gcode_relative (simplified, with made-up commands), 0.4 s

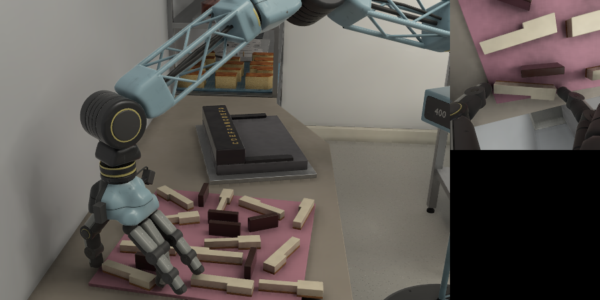R 949 37 33, -1 2 -100, -65 76 2, 117, tips 0 -71 176, 30 124 157, 0 69 178, -30 124 157. Base. Camera 1117 880 610, -36 -85 -39, -92 39 0

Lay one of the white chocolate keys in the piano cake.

G91 G1 X0.0 Y0.0 Z0.0 A0.0 B0.0 C0.0 S91.9
M100 (thumb) 0.0 5.9 0.5
M100 (index) 0.0 1.0 -0.9
M100 (middle) 0.0 -12.0 1.8
M100 (ring) 0.0 1.0 -0.9
